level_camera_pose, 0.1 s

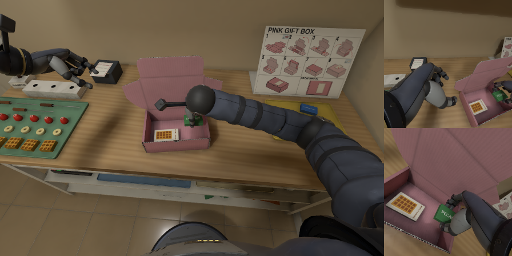R -2 490 398, 0 100 -1, -9 1 100, 40, tips 15 19 124, 23 74 125, 7 74 125, -10 43 56, -22 42 51. L -301 319 417, 65 76 5, 8 -1 -100, 33, tips 15 -14 125, 15 -79 125, 6 -44 75, -10 -40 66, -22 -39 59. Base. Head -8 54. Camera 602, 0 81 59, 100 0 0
R500622350500600499491501600040t500500500i500500500m500500500r500500500l500500500 L425580354565576505508499400033t500500500i500500500m500500500r500500500l500500500 B500500500 E500500

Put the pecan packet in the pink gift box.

R500632350500600499491501600025t501517496i499491499m500492498r500499500
